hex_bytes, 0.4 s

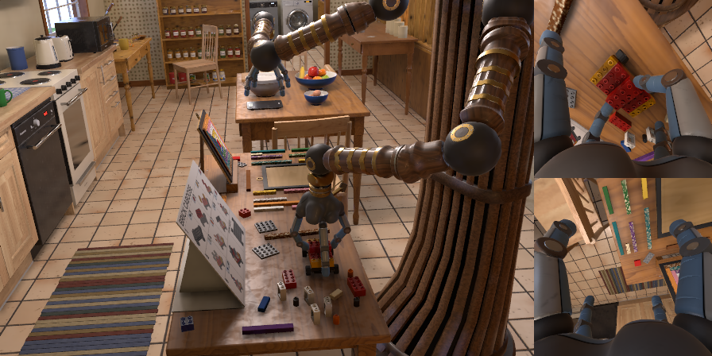R -18 524 2237, 0 100 0, -83 0 -56, 195, tips 0 -110 179, 109 0 179, 0 109 179, -109 0 179. L 121 768 1294, 0 99 13, 100 -1 4, 57, tips 0 38 177, 128 0 172, 1 -38 177, -121 0 175. Base. Camera 1598, -2 39 92, 100 4 0

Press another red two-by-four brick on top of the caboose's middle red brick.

8008008008008008000008008008008008008008008008008008008008067FD82C80680B7FEC92800800800800800800800800800800800800800800800
